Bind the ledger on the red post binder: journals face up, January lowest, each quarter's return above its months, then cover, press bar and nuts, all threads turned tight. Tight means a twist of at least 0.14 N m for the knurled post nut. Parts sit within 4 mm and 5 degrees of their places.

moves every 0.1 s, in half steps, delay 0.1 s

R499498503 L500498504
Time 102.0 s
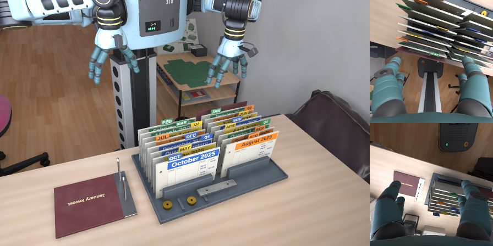C537 R447591437500600500576500565112t519434631i519566631m481566631r481434631e374556450 L535598453500600500424500435111t519566631i519434631m481434631r481566631e557560524

R499494503 L500496504
R500484504e500482500 L499486503e497486499
R500470504e500468500 L499470503e497470499
R500454504e500452500 L499452503e497456499
R500440504e501438502 L500438504e497444499
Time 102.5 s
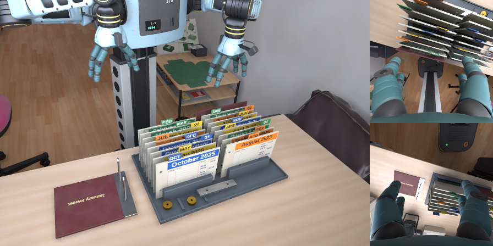C537 R447589437500600500576500565112t519434631i519566631m481566631r481434631e374554450 L535596453500600500424500435111t519566631i519434631m481434631r481566631e557558524

R499436503e501434502 L502436504e496444497
R501438502e500438500 L502440504e497444499
R501442502e502442499 L501444502e497446499
R501444502e502444499 L499446503e497446499
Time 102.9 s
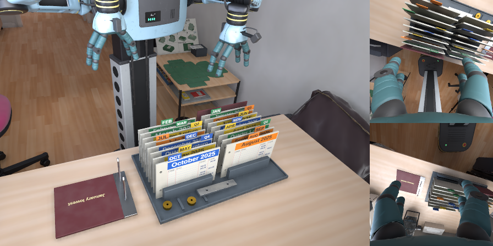C537 R447579437500600500576500565112t519434631i519566631m481566631r481434631e374544450 L535587453500600500424500435111t519566631i519434631m481434631r481566631e557549524

R499448503e500446500 L499448503e499450498
R500446504e500444500 L500444504e499448498
R500444504e500442500 L500444504e499446498
R500444504e500440500 L502442504e499444498
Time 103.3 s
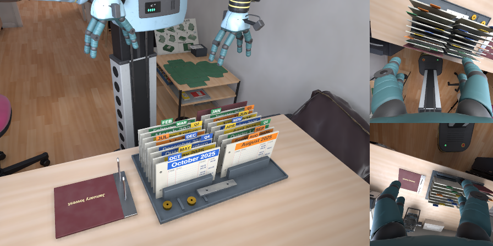C537 R447571436500600500576500565112t519434631i519566631m481566631r481434631e374535450 L535578453500600500424500435111t519566631i519434631m481434631r481566631e557540524

R500442504e500440500 L502442504e499442498
R499442503e500440500 L502442504e499442498
R499450503e500446500 L500450504e500444500
R499462503e499460498 L499464503e500458500
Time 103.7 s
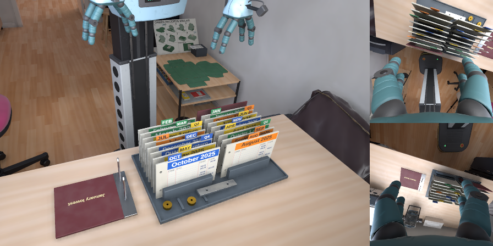C537 R447561437500600500576500565112t519434631i519566631m481566631r481434631e374526450 L536568453500600500424500435111t519566631i519434631m481434631r481566631e557530524

L499480503
R500490504
hold
hold
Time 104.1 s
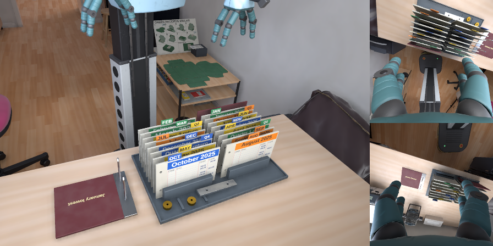C537 R447557437500600500576500565112t519434631i519566631m481566631r481434631e374521450 L535564453500600500424500435111t519566631i519434631m481434631r481566631e557525524

hold
B501497497
B502490489
B503479477
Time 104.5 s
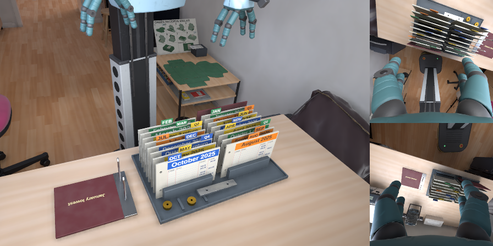C537 R446557436500600500576500565112t519434631i519566631m481566631r481434631e374521450 L535564452500600500423500436111t519566631i519434631m481434631r481566631e557525524

B504469466
L488498494 B506460458
B507454451
B507449445
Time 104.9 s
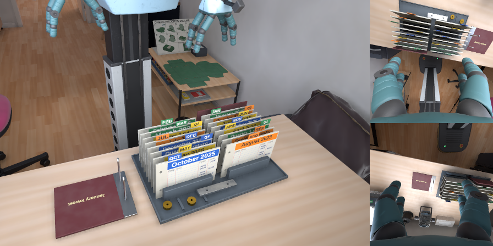C537 R424557427500600500583500556112t519434631i519566631m481566631r481434631e356522449 L513564432500600500417500445111t519566631i519434631m481434631r481566631e545525505

B507446442
B507446442
B507448444
B506451447
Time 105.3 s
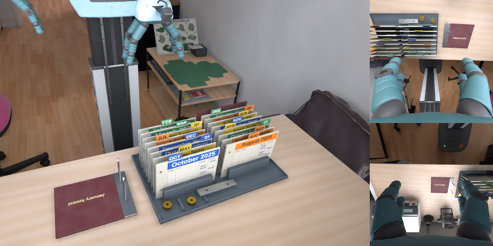C537 R385557417500600500592500540112t519434631i519566631m481566631r481434631e324522450 L474564407500600500408500460111t519566631i519434631m481434631r481566631e520525473

B506457453
B505465462
B504473471
B503483482
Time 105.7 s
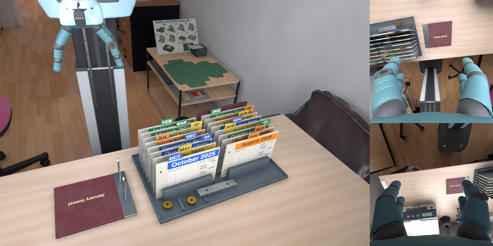C537 R355557414500600500596500528112t519434631i519566631m481566631r481434631e297521457 L442564392501600500404501473111t519566631i519434631m481434631r481566631e495525451

B501493493
hold
hold
hold
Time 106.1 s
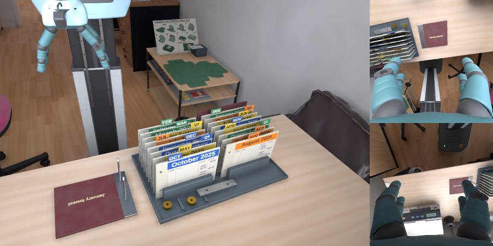C537 R351557415500600500597500526112t519434631i519566631m481566631r481434631e291520458 L438564391500600500403500475111t519566631i519434631m481434631r481566631e489525446

hold
hold
hold
hold
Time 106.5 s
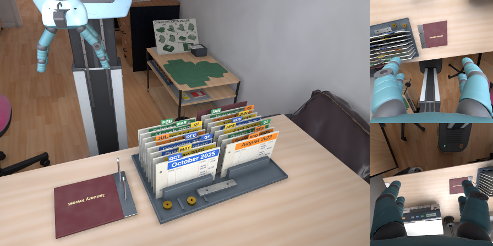C537 R351557414500600500597500526112t519434631i519566631m481566631r481434631e291522458 L437564391500600500403500475111t519566631i519434631m481434631r481566631e488525446

hold
hold
hold
hold
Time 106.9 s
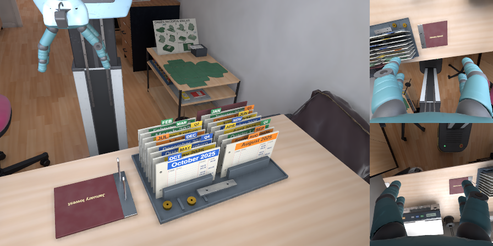C537 R351557415500600500597500526112t519434631i519566631m481566631r481434631e291521458 L438564391500600500403500475111t519566631i519434631m481434631r481566631e489525446

R499512512508498503500t500506500i500494500m500494500r500506500 L505500502500498500500t500494500i500506500m500506500r500494500
R500528522519494507500t500512500i500488500m500488500r500512500 L514502502500496500500t500488500i500512500m500512500r500488500
R500552542538488511500t500512500 L527508501498490501500t500488500i500512500m500512500r500488500
R498572561560484514500t500511500i500489500m500489500r500511500 L538512500498486501500t500489500i500511500m500511500r500489500
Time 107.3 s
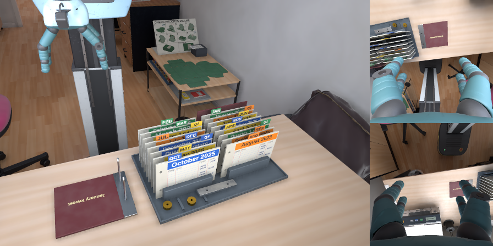C537 R351560417498600506596500528099t519443631i519558632m481558632r481442632e291520458 L438564391500600500404500473100t519558631i519441631m481441631r481559631e489525446

R492586586579482513500t500511500i500489500m500489500r500511500 L550518498499480503500t500489500i500511500m500511500r500489500
R486590606596484512500t500511500i500489500m500489500r500511500e544450439 L560522500499476503500t500489500i500511500m500511500r500489500
R483580623611492505500t500511500i500489500m500489500r500511500e541482432 L572526502499470503500t500489500i500511500m500511500r500489500
R484564634618502497500t500511500i500489500m500489500r500511500e536512432 L581530504497466504500t500489500i500511500m500511500r500489500
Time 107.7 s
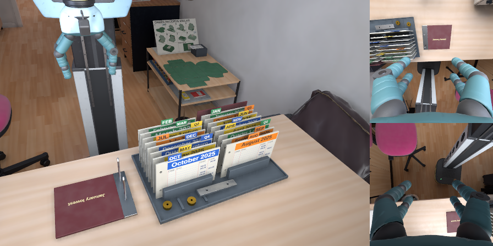C537 R349573431488586549593493535074t519456631i519546632m481546632r481454632e296510453 L447567390499600499407499463074t519544631i519454631m481454631r481546631e494527448

R489542636617516486500t500511500i500489500m500489500r500511500e519540451 L590534508499462503500t500489500i500511500m500511500r500489500
R498524631613532477500t500512500i500489500m500489500r500511500e504550471 L600538515499460503500t500488500i500511500m500511500r500489500
R510512615600550468500t500512500i500489500m500489500r500511500e485558501 L605542521498456501500t500488500i500512500m500512500r500488500
R522508594583568465500t500513499i500488499m500488499r500512499e462570540 L610546527498454501500t500488500i500512500m500512500r500488500
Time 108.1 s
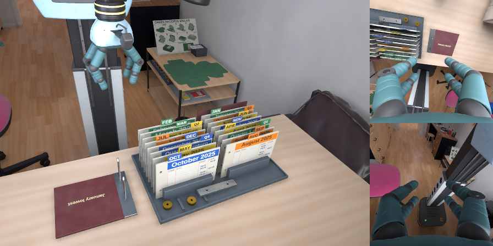C537 R348580454500538592594468513048t519469632i519534632m481534632r481466632e300514445 L461573391497600498417497444048t519531631i519466632m481466632r481534631e505531453

R533516569559582461500t500513499i500487499m500487499r500513499e457562563 L615550536499452503500t500487500i500513500m500513500r500487500
R537528546535592461500t500506500i500487500m500487500r500513500e468530555 L616550545501450502500t500494500i500513500m500513500r500487500
R539550526509598463500t500505500i500495500m500495500r500505500e484498532 L618552553501448502500t500495500i500506500m500506500r500494500
R536572512485602467500i500495500m500495500r500505500e491492522 L617552560503448501500i500503499m500503499r500497499
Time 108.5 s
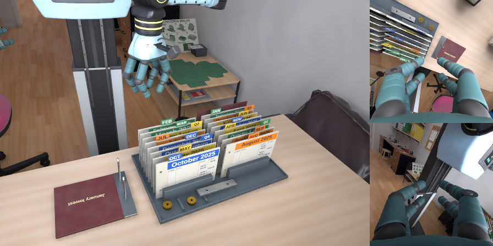C537 R354582464548502588577452459022t519482631i519520631m481520631r481480631e294523452 L479581396497600496436495423022t519518631i519480632m481480632r481520632e518535463

R530600499459602475500t500503499i500496499m500496499r500504499 L613552566503446501500t500494499i500506498m500506498r500494498
R526620490440600482500t500507497i500489496m500489496r500511496 L608552575503446501500t500499500i500503500m500503500r500497500
R526640481426598489500t500502500i500497499m500497499r500503499 L601550583502446499500i500502500m500502500r500498500
R533652476417594497500t500504499i500493498m500493498r500507498 L597546589502448499500
